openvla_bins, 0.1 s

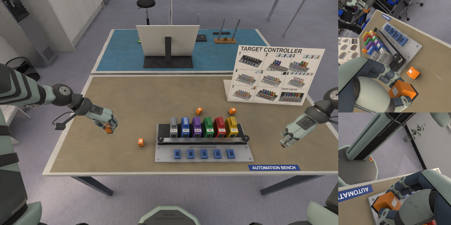R 441 108 569, -1 60 80, -87 40 -30, 17, tips 13 25 104, 20 54 105, 5 54 105, -8 36 47. L -239 60 603, 1 60 80, -100 0 1, 17, tips 14 -24 104, 20 -54 105, 6 -53 105, -8 -36 46. Base. Head 0 53. Camera 1493, 0 -61 -80

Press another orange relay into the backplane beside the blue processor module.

128 128 128 128 128 128 7 128 128 128 128 128 128 128 128 128 128 128 128 128 128 128 128 128 128 6 128 128 128 128 128 128 128 128 128 128 128 128 128 128 128 128 128
